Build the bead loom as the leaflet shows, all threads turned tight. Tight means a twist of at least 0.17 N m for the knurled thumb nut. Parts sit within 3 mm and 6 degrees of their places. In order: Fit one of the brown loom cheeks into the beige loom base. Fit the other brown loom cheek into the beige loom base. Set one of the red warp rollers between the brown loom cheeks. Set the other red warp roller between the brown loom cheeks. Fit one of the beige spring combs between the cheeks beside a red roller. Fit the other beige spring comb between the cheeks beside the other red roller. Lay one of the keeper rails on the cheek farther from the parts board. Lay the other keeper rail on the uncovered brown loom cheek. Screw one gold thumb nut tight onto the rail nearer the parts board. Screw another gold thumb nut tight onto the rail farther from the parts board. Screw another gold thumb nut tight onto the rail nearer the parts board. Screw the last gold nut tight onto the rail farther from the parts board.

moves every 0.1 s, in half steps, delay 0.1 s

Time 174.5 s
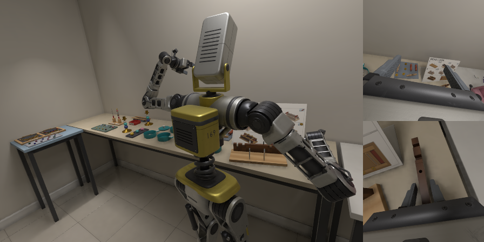C518 R656641468539578549578500438034e607607375 L514518559572543555566482427110e440557542

R500500500500500500466
hold
hold
hold
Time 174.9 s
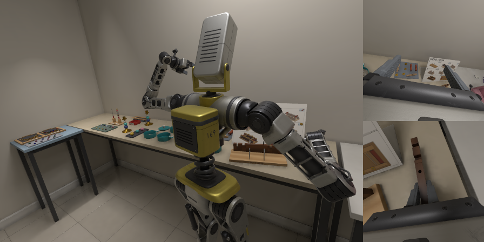C518 R656641468539578549578500438018e607607375 L514518559572543555566482427110e440557542

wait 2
R500478500
R500452500
R500424502500498500500
R496408501500496500500
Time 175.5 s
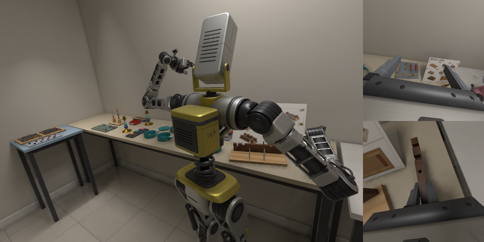C518 R656632468539578549579500438018e609604376 L514518559572543555566482427110e440557542

R485408503500486500500
R472420508500474500500
R459436512500462500500
R448448514500452500500
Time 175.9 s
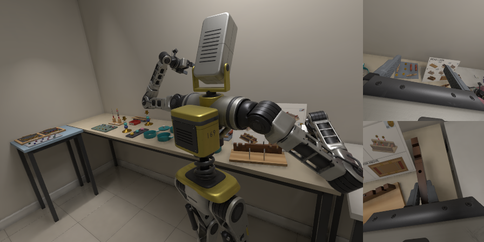C518 R650614469529579555588499453018e615598375 L514518559572543555566482427110e440557542

R440456514502446500500
R436462513500446500500
R432472515500446500500
R427484516500444500500e507500516
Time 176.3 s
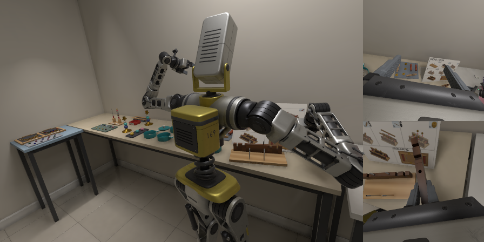C518 R638607472509578561599499487018e618594374 L514518559572543555566482427110e440557542

R425492515500444502500
R424498513500446502500
R422500513500446500500
R422500513500444500500
